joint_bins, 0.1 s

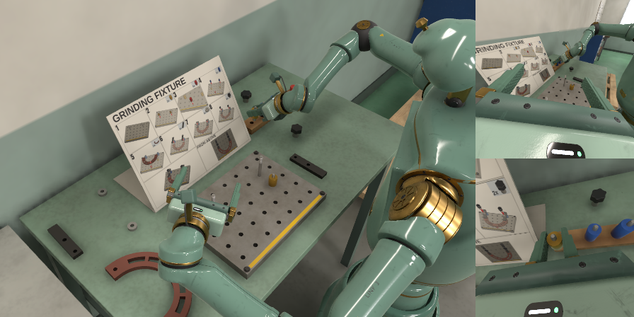R joints 100 37 -114 110 53 -88 -49, 601 -191 91, 78 -16 -61, -20 -98 0, 25. L joints 38 65 -15 91 -56 84 -105, 495 309 282, 23 -97 -7, -96 -22 -16, 110. Torso joints 306. Base. Camera 192 858 960, 29 -66 -70, -90 -43 3

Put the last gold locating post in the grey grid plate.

132 128 130 140 131 126 125 0 128 128 128 128 128 128 128 255 128 128 128 128
